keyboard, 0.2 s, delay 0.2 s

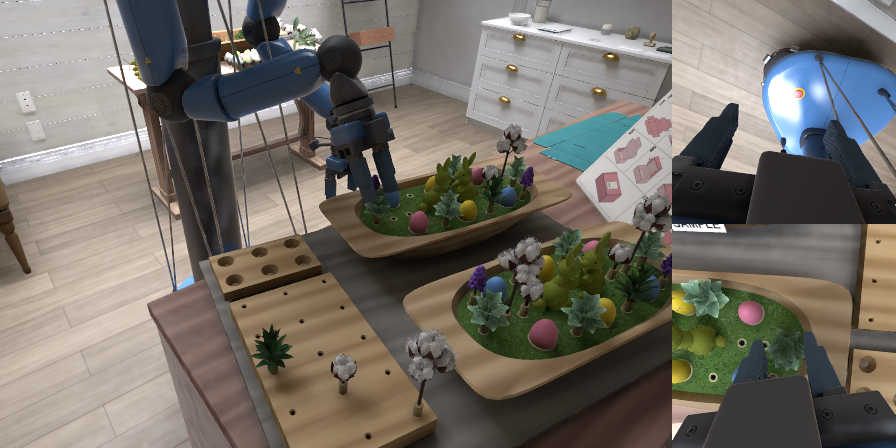R 83 389 673, 33 87 -38, -75 0 -66, 41. L 30 657 1114, 0 100 0, -59 0 -81, 94. Base. Camera 1339, 1 57 82, 100 -2 0

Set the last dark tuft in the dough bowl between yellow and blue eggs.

R> a1 r13 s2
